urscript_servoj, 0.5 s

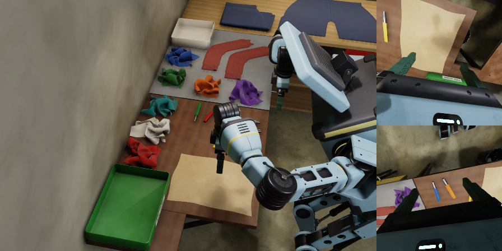R joints 117 47 -57 141 -68 110 -83, 311 -192 194, 0 0 -100, 0 100 0, 110. L joints 137 42 -91 102 -76 98 -119, 505 203 200, 0 0 -100, 0 100 0, 110. Torso joints 353. Base. Camera 456 1374 1387, 11 -74 -67, -99 -17 3
servoj([2.0453, 0.8169, -1.0032, 2.4586, -1.1790, 1.9262, -1.4407]) # right
rq_move(0) # right
servoj([2.3967, 0.7340, -1.5817, 1.7746, -1.3234, 1.7045, -2.0847]) # left
rq_move(0) # left
set_torso([0.353])
set_base([0.000, 0.000, 0.0000])

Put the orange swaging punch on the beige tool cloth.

servoj([2.0447, 0.8200, -1.0016, 2.4606, -1.1781, 1.9257, -1.4419]) # right
servoj([2.3976, 0.7328, -1.5815, 1.7761, -1.3230, 1.7047, -2.0821]) # left
set_base([0.019, 0.036, -0.0272])
